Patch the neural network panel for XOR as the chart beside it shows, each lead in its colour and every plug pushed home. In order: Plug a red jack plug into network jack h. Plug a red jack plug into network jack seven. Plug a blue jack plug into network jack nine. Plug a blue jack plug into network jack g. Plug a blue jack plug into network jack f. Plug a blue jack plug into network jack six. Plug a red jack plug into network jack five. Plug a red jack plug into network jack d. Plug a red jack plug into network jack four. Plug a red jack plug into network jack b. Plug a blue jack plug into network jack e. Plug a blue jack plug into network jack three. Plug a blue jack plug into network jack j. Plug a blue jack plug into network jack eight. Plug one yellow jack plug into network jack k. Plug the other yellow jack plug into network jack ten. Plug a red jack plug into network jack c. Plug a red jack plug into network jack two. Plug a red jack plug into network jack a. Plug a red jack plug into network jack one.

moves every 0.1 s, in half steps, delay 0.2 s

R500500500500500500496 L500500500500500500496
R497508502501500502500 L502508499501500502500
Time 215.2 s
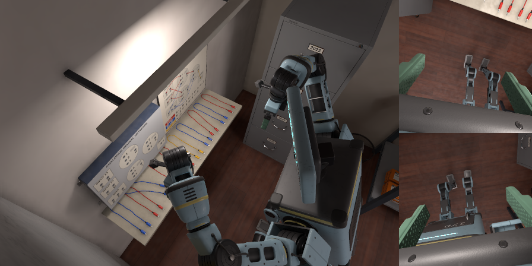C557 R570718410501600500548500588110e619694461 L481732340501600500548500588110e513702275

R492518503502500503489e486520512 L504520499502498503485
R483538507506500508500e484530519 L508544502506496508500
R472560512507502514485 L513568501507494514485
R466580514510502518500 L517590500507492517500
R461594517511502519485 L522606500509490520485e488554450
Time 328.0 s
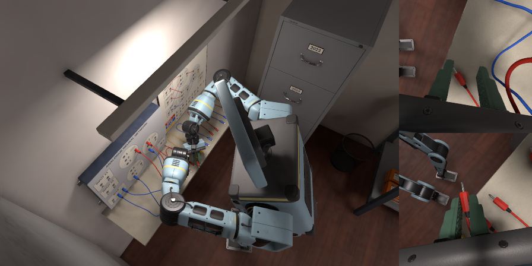C557 R500825408519581445406500467011e533750496 L469825377486593466408501539034e474745324

R511496509 L503512512
L501504504
R500500500
hold
hold
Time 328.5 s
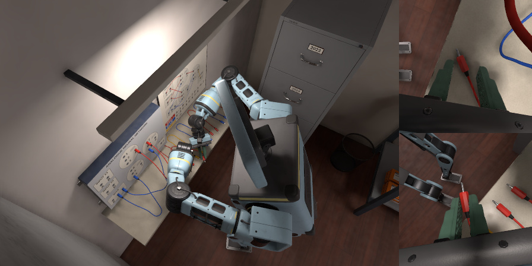C557 R506823414520579442405500468011e542750501 L471830384483591461408500539034e478750335

hold
hold
hold
hold
L501512497498490501497
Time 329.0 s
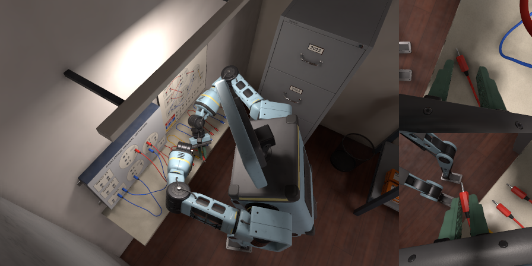C557 R506823414520579442405500468011e542750501 L471830384483591461408500539034e478750334

L499524496497482502500
L499534491496482501500
L498536489497488499500
L499530491
L499518496
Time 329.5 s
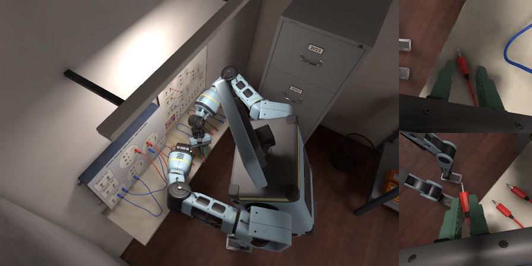C557 R506823414520579442405500468011e542750501 L471834383487590458405500530031e478753336

hold
hold
L498502501501500502469
hold
hold
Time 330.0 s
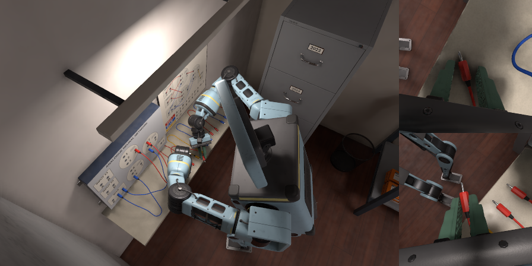C557 R506823414520579442405500468011e542750501 L471838382488590457404500528031e479756336

L497502499
hold
hold
L499494498
L500486500
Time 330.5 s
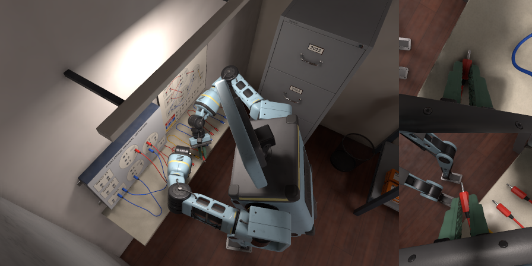C557 R506823414520579442405500468011e542750501 L471838382488590458404500528011e479756336

R503498498 L508472497502500499500
R508496494 L520462491503502498500e490466482
R515494490500498500500 L536456482508502497500
R521490485501496502500 L551456472512504497500
R526488482503492501500 L562460460515506494500
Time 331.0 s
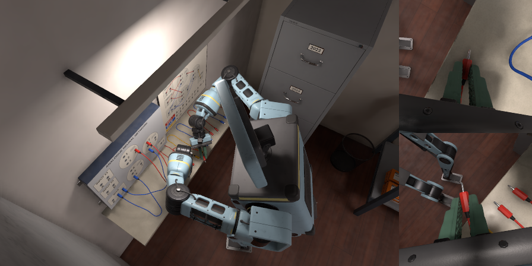C557 R507822413520579442405500468011e542750501 L474832381487591460404500529011e477752333

R526482477503490501500e487482495 L565460453514506493500
R519472475506488501500 L553452449514506493500
R506460474511484505500 L530442445513506494500
R488444472516476509500 L501432441511504495500
R478434471518472509500 L478424440508504494500
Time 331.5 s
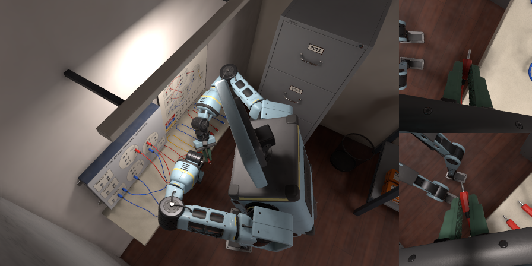C557 R513817408523581447408500460011e539746500 L488820369490596473406499534011e473742317

R472430470520466511500 L466422441507506495500
R472434473521458512500 L466424443507508495500e514454411
R473438475517448515500 L468428449505510497500
R475444478515440514500 L471438454505510497500
R478450481512432514500 L474446459503512498500
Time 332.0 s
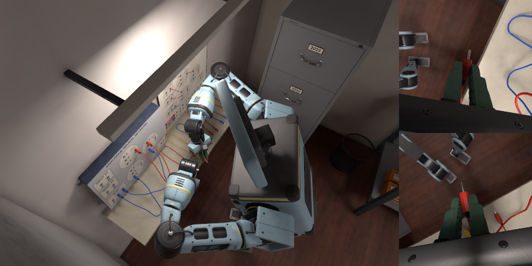C557 R506799400527591470426500432011e524733487 L482799354492598482408500540011e474730291

R479454483507426514500 L474448462504514499500
R481456484505424514500e471468447 L475448464503514498500
R481456484505424514500 L475450464503514498500
R481458484503424515500 L479452466503514498500
R483462485500424514500 L481456469503514498500
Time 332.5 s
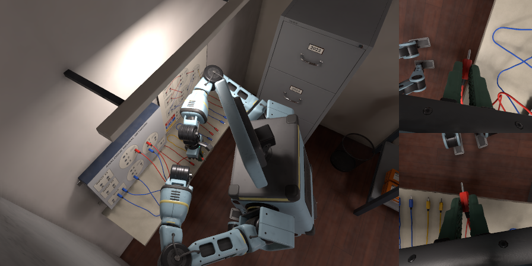C557 R501786395526597495484500401011e513723472 L475785343492599487414500550011e479724275

R485470489498422511500 L483466475503514498500
R490478492498422508500 L488474482502514499500e514490478
R494484495497422507500 L491482487500514500500
R495488496498422504500e495498489 L493486490500514500500
R495492496498422501500 L494490492502514499500
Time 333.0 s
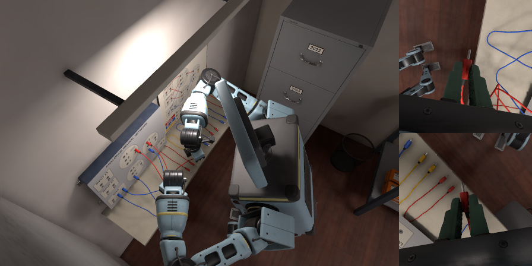C557 R497778392513599509553500415011e509720463 L471775336492599491421500562011e484722265

R497490495498422501500 L494490492502514499500
R497490495497422502500 L494490492499514498500
R495492496497422502500 L494490492499514498500
R487496495500426500500e494506492 L488490493500518500500
R475500488503432501500 L478492496499524503500
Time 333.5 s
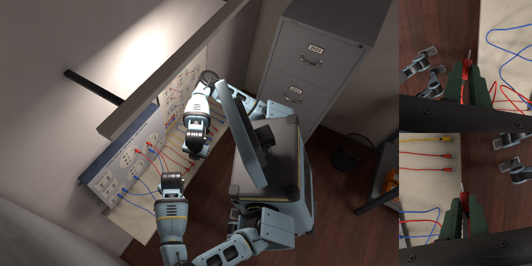C557 R496775391503599512596500472011e507721461 L469772334492599492430500572011e486722262

R456508479506442501500 L461496496496532505500
R438518470508450504500 L443500498496542508500
R418528462512460507500 L426502502495552511500
R406532455513466508500 L415502503495558513500e495506506
R402534453514468510500 L411502501496560515500e497506502
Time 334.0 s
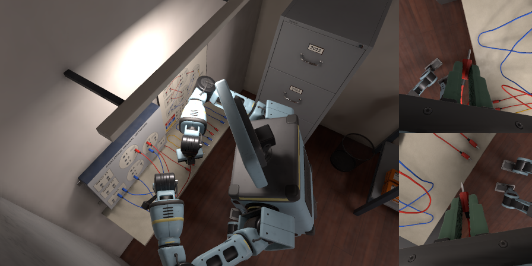C557 R485777386494599516596501527011e504724454 L459771333486599493454500589011e486724262

R401534454513468513500 L409502502497560517500e497510499
R400534457512470514500 L410502503500560517500
R398536461512470514500 L411504508501560516500
R398534475510466515500 L414506516501556516500
R398530492509462516500 L417508528504552517500
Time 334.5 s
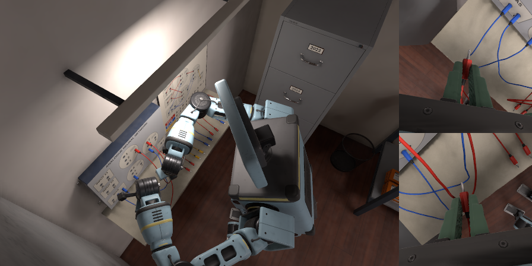C557 R458786373480595524584504554011e498729434 L435772334472596503508500600011e484726263

R400526513509462516500 L425510539506544515500
R406524526507464517500 L432510546506536513500
R418518529506470515500 L445508543505528511500
R436514527503480512500 L459508535504518509500
R459508518501490509500 L474504523505510507500
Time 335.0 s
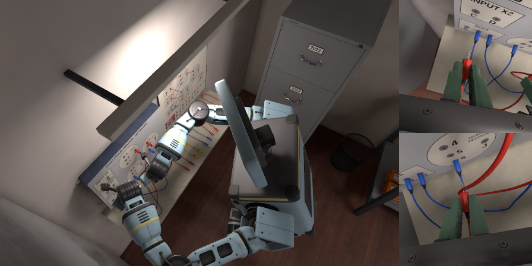C557 R433794374460589522560508579011e497734426 L415774342465591520548500588011e480732268

R478504510501496504500 L485502513
R491500504501498502500
L499500503
hold
hold
